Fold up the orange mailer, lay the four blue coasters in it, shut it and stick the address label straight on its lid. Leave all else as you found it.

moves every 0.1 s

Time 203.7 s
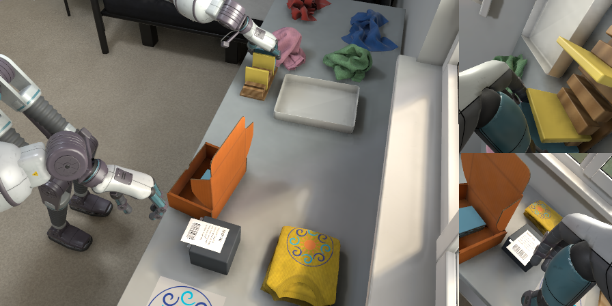C548 R444721402500600501600500497044t521526653i530590654m505591654e308669365 L535752607516587547405500532057t521497654i521392655m509446588e413705662

L500488500m500500496
L501480500m500500496
L500473500
L500466500m500500496e506486504
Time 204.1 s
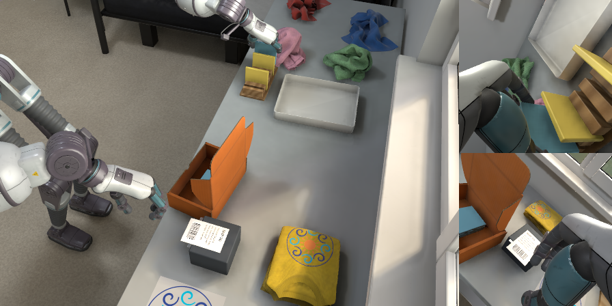C548 R444721402500600501600500497044t521526653i530590654m505591654e308669365 L535742607516587547405500532057t521497654i521392655m509446584e414702663

L500461500e508484504
L501459500m500499497e508485503
L500462500e508488502
L500475500e505492501
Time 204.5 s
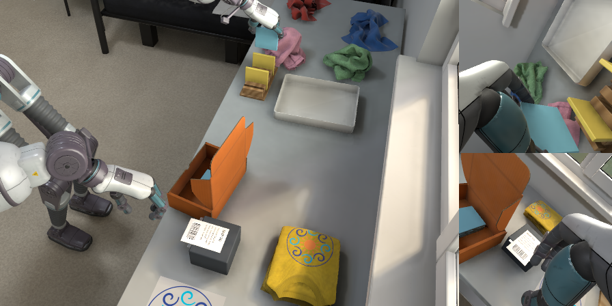C548 R444721402500600501600500497044t521526653i530590654m505591654e308669365 L535726607517587547405501532058t521497654i521392655m509445580e417696664

L500491500m500499498
hold
hold
L492499475496513504500t501484500
